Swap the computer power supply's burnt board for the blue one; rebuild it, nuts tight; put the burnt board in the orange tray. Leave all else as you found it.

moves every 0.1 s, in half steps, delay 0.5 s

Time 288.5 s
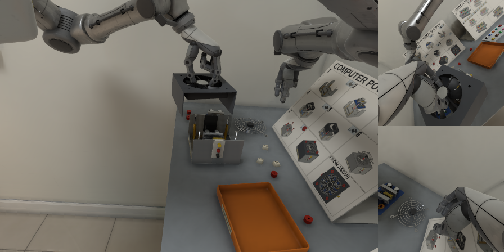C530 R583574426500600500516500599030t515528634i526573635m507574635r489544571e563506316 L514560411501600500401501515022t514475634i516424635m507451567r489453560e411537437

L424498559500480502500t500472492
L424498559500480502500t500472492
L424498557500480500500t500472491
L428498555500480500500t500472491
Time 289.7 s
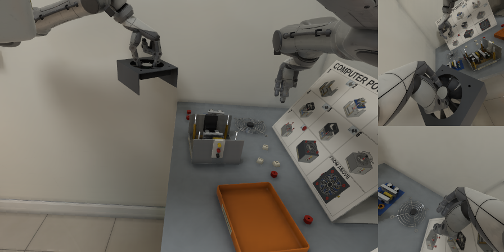C530 R583574426500600500516500599030t515528634i526573635m507574635r489544571e563506316 L471560445500600500403500474022t514475634i516424635m507451567r489453560e364536440

Lt498472492i505528491
Lt498472492
Lt498472492
Lt498472492
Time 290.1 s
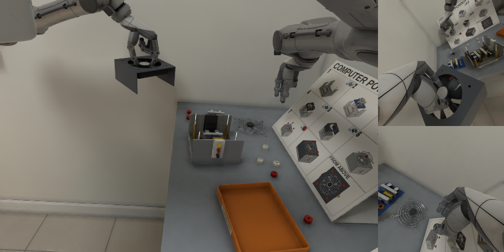C530 R583574426500600500516500599030t515528634i526573635m507574635r489544571e563506316 L470560447500600500404500473022t514475634i516424635m507451567r489453560e361536440

Lt498472491
Lt498472491
Lt498471491i503527491
Lt498472491
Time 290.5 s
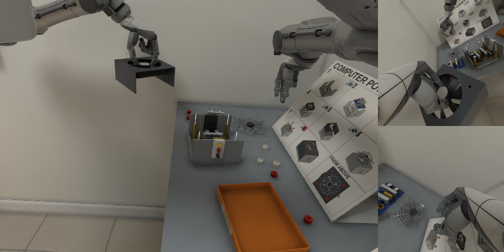C530 R583574426500600500516500599030t515528634i526573635m507574635r489544571e563506316 L470560447500600500404500473022t514475634i517424635m507451567r489453560e361536440

L500496496t498472492
Lt498472492
Lt498472492
Lt498472491
Lt498472491
Lt498472491
Lt497472491
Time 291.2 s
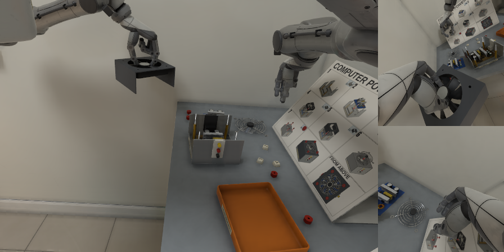C530 R583574426500600500516500599030t515528634i526573635m507574635r489544571e563506316 L470560446499600500404499473022t514475634i517424635m507451567r489453560e361536440

Lt497472492
Lt497472492
Lt497472491
Lt497472491
Lt497472491
R498490498t500502500i500499500m500499500 Lt497472491
R498480498t500507499i500497500m500497499r500500499 Lt497472491
R498474498t500502500i500499500m500499500r500500501 Lt497472491
R498474498t500499500 Lt497472491
R498480498r500500501 Lt497472491
Ri500501500 Lt497472491
Lt497472491
Lt497472491
